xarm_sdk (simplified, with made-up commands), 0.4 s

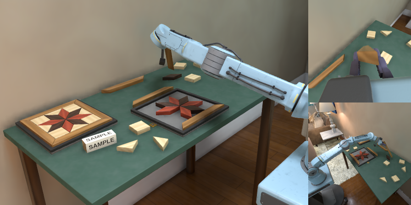R 893 -146 206, 62 -66 -43, -68 -72 13, 29. Base. Camera -182 957 659, 65 -62 -44, -70 -71 -4
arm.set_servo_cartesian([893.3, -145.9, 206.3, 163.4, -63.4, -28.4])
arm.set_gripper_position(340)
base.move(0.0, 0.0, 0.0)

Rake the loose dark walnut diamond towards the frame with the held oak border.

arm.set_servo_cartesian([893.4, -146.1, 187.4, 163.3, -63.4, -28.3])
arm.set_gripper_position(242)
base.move(-0.1, 0.0, 0.0)
